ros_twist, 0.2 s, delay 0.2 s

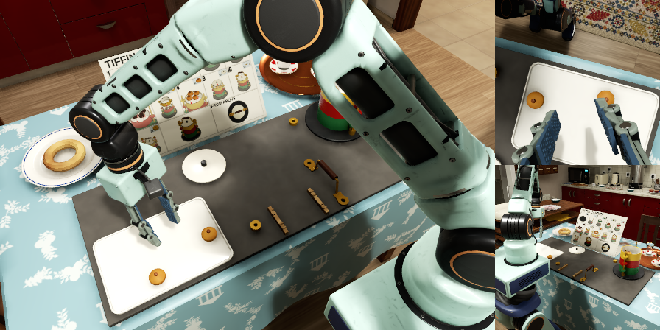R 399 340 172, -16 -10 -98, -50 87 0, 49. Base. Camera -45 368 829, 58 -29 -76, -47 -88 -2

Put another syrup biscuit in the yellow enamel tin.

twist: {linear: {x: -0.017, y: 0.062, z: -0.184}, angular: {x: -0.01, y: 0.03, z: -0.02}}
gripper: {position: 0.049}
cmd_vel: {linear: {x: 0.000, y: 0.000}, angular: {z: 0.00}}
